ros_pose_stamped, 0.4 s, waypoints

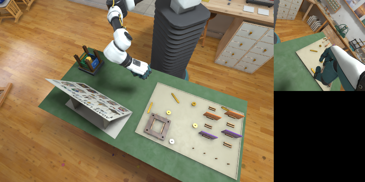R 404 -523 204, 12 5 -99, 44 89 10, 8, tips 18 31 106, 18 63 107, 6 43 74, -10 40 66, -21 39 59. Base. Camera 789 -695 823, -45 16 -88, 40 92 -4
pose: {position: {x: 0.4035, y: -0.5227, z: 0.2040}, orientation: {x: 0.229, y: 0.971, z: 0.040, w: 0.051}}
gripper: {position: 0.0076}
thumb: {thumb_x: 0.0180, thumb_y: 0.0306, thumb_z: 0.1062}
index: {index_x: 0.0180, index_y: 0.0632, index_z: 0.1075}
middle: {middle_x: 0.0060, middle_y: 0.0432, middle_z: 0.0742}
ring: {ring_x: -0.0097, ring_y: 0.0398, ring_z: 0.0660}
little: {little_x: -0.0213, little_y: 0.0391, little_z: 0.0595}
base: {forward: 0.0000, left: 0.0000, turn_left: 0.000}

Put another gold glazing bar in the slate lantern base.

pose: {position: {x: 0.4598, y: -0.5138, z: 0.2036}, orientation: {x: 0.455, y: 0.889, z: 0.019, w: 0.049}}
gripper: {position: 0.0077}
thumb: {thumb_x: 0.0180, thumb_y: 0.0305, thumb_z: 0.1062}
index: {index_x: 0.0189, index_y: 0.0623, index_z: 0.1070}
middle: {middle_x: 0.0060, middle_y: 0.0431, middle_z: 0.0743}
ring: {ring_x: -0.0098, ring_y: 0.0402, ring_z: 0.0652}
little: {little_x: -0.0211, little_y: 0.0391, little_z: 0.0595}
base: {forward: 0.0000, left: 0.0003, turn_left: 0.001}
